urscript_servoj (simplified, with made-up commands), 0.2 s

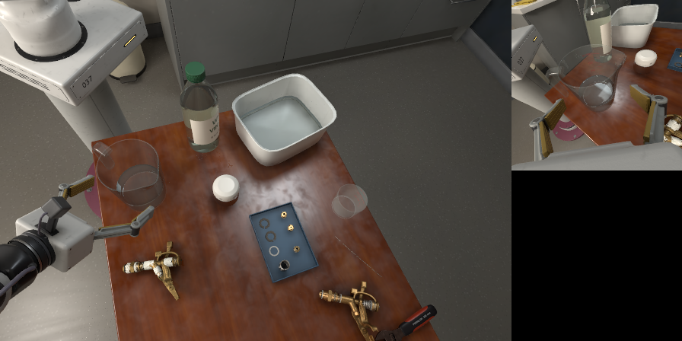R joints 52 60 76 -149 -92 26, 406 -263 844, 1 82 -58, 100 -1 0, 135. Camera 715 -379 1440, -13 45 -89, 90 43 8
servoj([0.9063, 1.0483, 1.3246, -2.6041, -1.5987, 0.4487])
rq_move(17)

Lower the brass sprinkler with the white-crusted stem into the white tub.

servoj([0.9200, 0.9372, 1.2579, -2.7255, -1.4995, 0.5574])
